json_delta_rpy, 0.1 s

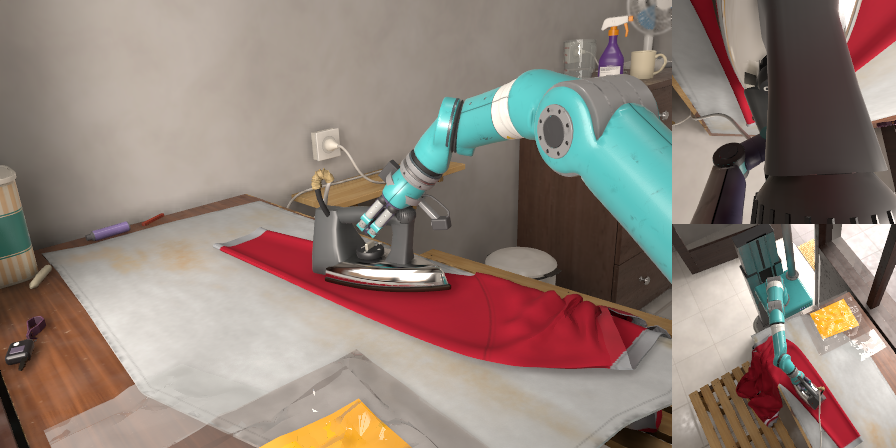R 683 -128 92, 62 25 -74, -37 93 0, 0, tips 0 5 116, 10 -5 118, -10 3 121. Camera 23 423 407, 76 -56 -33, -61 -79 -8

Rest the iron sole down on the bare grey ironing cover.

{"arm": {"position": {"x": -0.5, "y": 0.8, "z": 6.1}}}
